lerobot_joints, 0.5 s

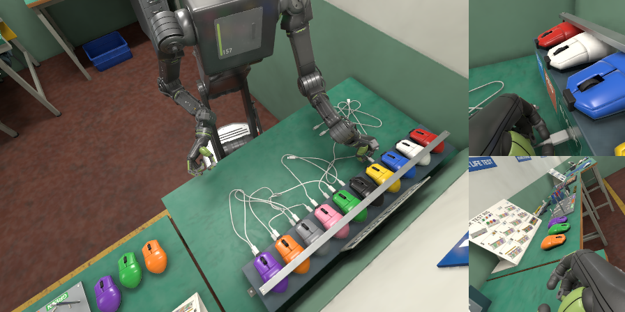R joints -25 12 -14 128 -55 -55 141, 408 -260 105, 92 16 -35, 17 -99 -1, 10, tips 17 29 107, 18 65 108, 6 43 74, -10 40 66, -22 39 59. L joints 26 11 -14 80 -31 -96 120, 552 354 30, 47 15 -87, 28 -96 -1, 0, tips 17 -34 107, 18 -56 109, 7 -44 69, -9 -40 61, -21 -39 55. Torso joints 458. Base. Camera 778 -252 855, -47 13 -87, 36 93 -5
{"right_j1.pos": -24.6, "right_j2.pos": 12.2, "right_j3.pos": -13.9, "right_j4.pos": 127.9, "right_j5.pos": -55.3, "right_j6.pos": -54.5, "right_j7.pos": 140.7, "right_grip.pos": 10, "right_thumb_x.pos": 17.5, "right_thumb_y.pos": 29.1, "right_thumb_z.pos": 106.6, "right_index_x.pos": 17.6, "right_index_y.pos": 64.8, "right_index_z.pos": 107.7, "right_middle_x.pos": 5.8, "right_middle_y.pos": 43.2, "right_middle_z.pos": 73.7, "right_ring_x.pos": -10.0, "right_ring_y.pos": 39.8, "right_ring_z.pos": 66.4, "right_little_x.pos": -21.5, "right_little_y.pos": 38.7, "right_little_z.pos": 59.5, "left_j1.pos": 25.8, "left_j2.pos": 10.8, "left_j3.pos": -13.7, "left_j4.pos": 80.4, "left_j5.pos": -30.8, "left_j6.pos": -96.0, "left_j7.pos": 119.8, "left_grip.pos": 0, "left_thumb_x.pos": 17.3, "left_thumb_y.pos": -34.3, "left_thumb_z.pos": 106.8, "left_index_x.pos": 18.5, "left_index_y.pos": -55.6, "left_index_z.pos": 108.9, "left_middle_x.pos": 6.7, "left_middle_y.pos": -43.8, "left_middle_z.pos": 68.8, "left_ring_x.pos": -9.4, "left_ring_y.pos": -39.7, "left_ring_z.pos": 61.5, "left_little_x.pos": -20.6, "left_little_y.pos": -39.5, "left_little_z.pos": 55.4, "t1.pos": 457.6, "forward.pos": 0.0, "left.pos": 0.0, "turn_left.pos": 0.0}

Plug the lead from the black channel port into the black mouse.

{"right_j1.pos": -24.4, "right_j2.pos": 12.2, "right_j3.pos": -13.9, "right_j4.pos": 127.7, "right_j5.pos": -55.2, "right_j6.pos": -54.6, "right_j7.pos": 140.6, "right_grip.pos": 11, "right_thumb_x.pos": 17.4, "right_thumb_y.pos": 28.5, "right_thumb_z.pos": 106.0, "right_index_x.pos": 17.6, "right_index_y.pos": 64.4, "right_index_z.pos": 107.6, "right_middle_x.pos": 5.7, "right_middle_y.pos": 43.3, "right_middle_z.pos": 73.9, "right_ring_x.pos": -10.0, "right_ring_y.pos": 39.8, "right_ring_z.pos": 66.5, "right_little_x.pos": -21.3, "right_little_y.pos": 38.8, "right_little_z.pos": 59.4, "left_j1.pos": 28.3, "left_j2.pos": 9.8, "left_j3.pos": -13.3, "left_j4.pos": 76.0, "left_j5.pos": -31.4, "left_j6.pos": -95.2, "left_j7.pos": 121.6, "left_grip.pos": 0, "left_thumb_x.pos": 19.5, "left_thumb_y.pos": -52.2, "left_thumb_z.pos": 95.7, "left_index_x.pos": 22.7, "left_index_y.pos": -37.8, "left_index_z.pos": 96.7, "left_middle_x.pos": 6.7, "left_middle_y.pos": -43.8, "left_middle_z.pos": 63.5, "left_ring_x.pos": -10.4, "left_ring_y.pos": -40.6, "left_ring_z.pos": 57.4, "left_little_x.pos": -21.0, "left_little_y.pos": -40.7, "left_little_z.pos": 51.8, "t1.pos": 457.5, "forward.pos": -0.1, "left.pos": 0.0, "turn_left.pos": 0.0}
